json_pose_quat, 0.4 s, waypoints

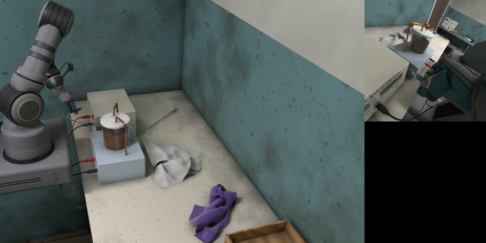R 215 232 134, 35 5 -93, 12 -99 0, 1, tips 15 29 90, 15 48 92, 5 37 53. Base. Camera 178 -1083 836, 28 82 -50, 95 -30 4
{"arm": {"position": [0.215, 0.232, 0.134], "rotation": [0.013, -0.982, -0.060, -0.181], "gripper": 0.001, "thumb": [0.015, 0.029, 0.090], "index": [0.015, 0.048, 0.092], "middle": [0.005, 0.037, 0.053]}, "base": [0.000, 0.000, 0.000]}

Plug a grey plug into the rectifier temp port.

{"arm": {"position": [0.210, 0.234, 0.056], "rotation": [0.007, -0.984, -0.029, -0.173], "gripper": 0.000, "thumb": [0.016, 0.035, 0.088], "index": [0.016, 0.041, 0.088]}}
